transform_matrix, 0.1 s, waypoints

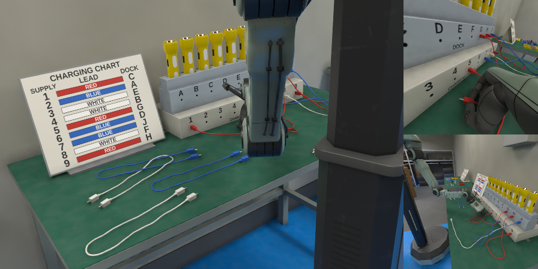R 511 -552 -2, 42 1 -91, 2 -100 0, 1, tips 23 40 128, 25 67 131, 8 53 80, -14 49 72. Base. Camera -285 631 599, 59 -70 -40, -78 -62 -7
matrix: 0.905 0.024 0.425 0.511 0.021 -1.000 0.012 -0.552 0.425 -0.002 -0.905 -0.002; gripper: 0.001; thumb: 0.023 0.040 0.128; index: 0.025 0.067 0.131; middle: 0.008 0.053 0.080; ring: -0.014 0.049 0.072
base: 0.000 0.000 0.000

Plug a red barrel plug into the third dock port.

gripper: 0.000; thumb: 0.023 0.048 0.125; index: 0.026 0.058 0.126; middle: 0.008 0.053 0.079; ring: -0.014 0.050 0.071
base: 0.000 0.000 0.001
